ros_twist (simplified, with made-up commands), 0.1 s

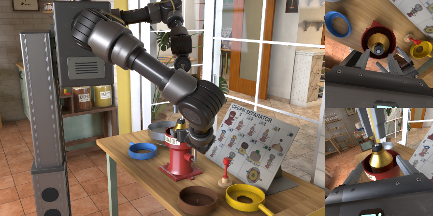R 430 -38 219, 3 98 -17, 100 -3 0, 96. L 435 20 285, 0 0 -100, 53 -85 0, 50. Base. Camera 28 -1229 678, 24 93 -28, 97 -25 0

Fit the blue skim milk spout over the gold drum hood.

right_twist: {linear: {x: 0.000, y: -0.145, z: -0.004}, angular: {x: -0.52, y: -0.03, z: 0.48}}
right_gripper: {position: 0.096}
left_twist: {linear: {x: 0.005, y: 0.004, z: 0.004}, angular: {x: -0.01, y: 0.00, z: 1.70}}
left_gripper: {position: 0.050}
cmd_vel: {linear: {x: 0.000, y: 0.000}, angular: {z: 0.00}}
